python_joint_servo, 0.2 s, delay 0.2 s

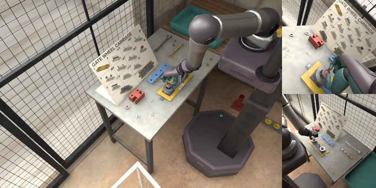R joints -69 72 -23 123 11 -39 42, 357 227 883, 1 0 -100, 96 26 1, 4, tips 17 32 106, 18 60 107, 6 43 74, -10 40 65, -21 39 59. Torso joints 885. Base. Camera -75 898 1883, 42 -42 -81, -76 -65 -6
arm.servo_j([-1.211, 1.264, -0.397, 2.144, 0.192, -0.687, 0.728])
arm.gripper.move(0.004)
arm.move_thumb(0.017, 0.032, 0.106)
arm.move_index(0.018, 0.060, 0.107)
arm.move_middle(0.006, 0.043, 0.074)
arm.move_ring(-0.010, 0.040, 0.065)
arm.move_little(-0.021, 0.039, 0.059)
torso.move(0.885)
base.move(0.000, 0.000, 0.000)

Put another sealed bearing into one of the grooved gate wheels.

arm.servo_j([-1.194, 1.278, -0.389, 2.131, 0.181, -0.693, 0.732])
arm.gripper.move(0.005)
arm.move_thumb(0.017, 0.033, 0.106)
arm.move_index(0.018, 0.062, 0.108)
arm.move_ring(-0.009, 0.040, 0.066)
